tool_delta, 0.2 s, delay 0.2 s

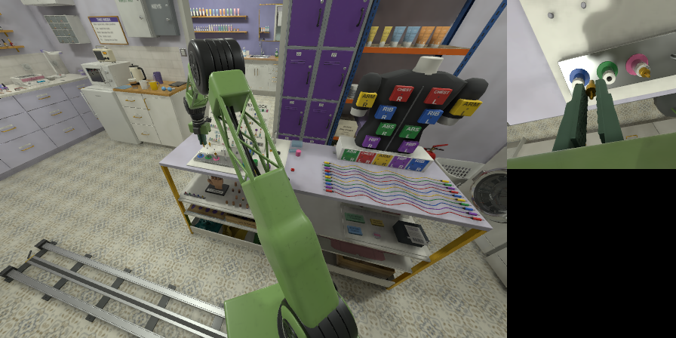R -301 544 878, 1 100 1, 96 0 -26, 13. Base. Head -16 40. Camera 1495, 0 64 77, 100 0 0

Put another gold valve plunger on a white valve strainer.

R484472517500500500498 B500500500 E500500
